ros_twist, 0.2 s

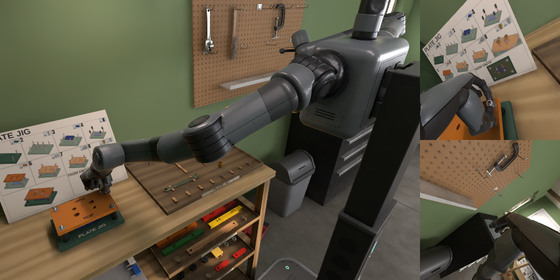R 474 -470 359, -5 -36 -93, 49 -82 29, 96, tips 17 -13 122, 29 106 123, 6 107 125, -18 107 121. L 557 623 74, 1 -1 -100, -96 -29 -1, 1, tips 17 -33 107, 25 -57 109, 6 -45 65, -13 -42 58. Base. Camera -226 828 687, 64 -59 -49, -67 -74 1

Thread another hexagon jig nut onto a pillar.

right_twist: {linear: {x: 0.000, y: 0.000, z: 0.000}, angular: {x: 0.00, y: 0.00, z: 0.00}}
right_gripper: {position: 0.096}
right_thumb: {thumb_x: 0.000, thumb_y: 0.000, thumb_z: 0.000}
right_index: {index_x: 0.000, index_y: 0.000, index_z: 0.000}
right_middle: {middle_x: 0.000, middle_y: 0.000, middle_z: 0.000}
right_ring: {ring_x: 0.000, ring_y: 0.000, ring_z: 0.000}
left_twist: {linear: {x: 0.002, y: 0.000, z: -0.001}, angular: {x: 0.00, y: 0.00, z: 0.00}}
left_gripper: {position: 0.000}
left_thumb: {thumb_x: 0.000, thumb_y: 0.000, thumb_z: 0.000}
left_index: {index_x: 0.000, index_y: 0.000, index_z: 0.000}
left_middle: {middle_x: 0.000, middle_y: 0.000, middle_z: 0.000}
left_ring: {ring_x: 0.000, ring_y: 0.000, ring_z: 0.000}
cmd_vel: {linear: {x: 0.000, y: 0.000}, angular: {z: 0.00}}
